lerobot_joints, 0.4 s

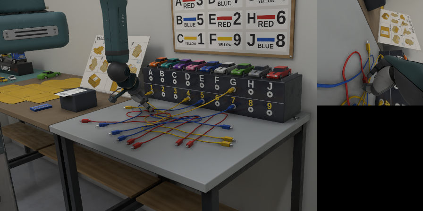R joints -35 77 106 -53 -51, 489 282 18, 56 -17 -81, 29 96 -1, 10, tips 15 29 124, 15 65 125, 6 43 74. Torso joints 809. Base. Camera -28 -909 407, 41 87 -28, 89 -44 -7
{"j1.pos": -35.2, "j2.pos": 77.0, "j3.pos": 106.1, "j4.pos": -52.6, "j5.pos": -50.6, "grip.pos": 10, "thumb_x.pos": 15.1, "thumb_y.pos": 29.1, "thumb_z.pos": 124.3, "index_x.pos": 15.3, "index_y.pos": 64.5, "index_z.pos": 125.5, "middle_x.pos": 6.1, "middle_y.pos": 43.3, "middle_z.pos": 73.9, "t1.pos": 809.0, "forward.pos": 0.0, "left.pos": 0.0, "turn_left.pos": 0.0}

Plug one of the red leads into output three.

{"j1.pos": -35.2, "j2.pos": 78.2, "j3.pos": 105.1, "j4.pos": -52.7, "j5.pos": -50.5, "grip.pos": 8, "thumb_x.pos": 15.3, "thumb_y.pos": 31.7, "thumb_z.pos": 124.3, "index_x.pos": 15.6, "index_y.pos": 61.7, "index_z.pos": 125.4, "middle_x.pos": 5.9, "middle_y.pos": 43.3, "middle_z.pos": 73.7, "t1.pos": 809.0, "forward.pos": -0.1, "left.pos": 0.0, "turn_left.pos": 0.0}
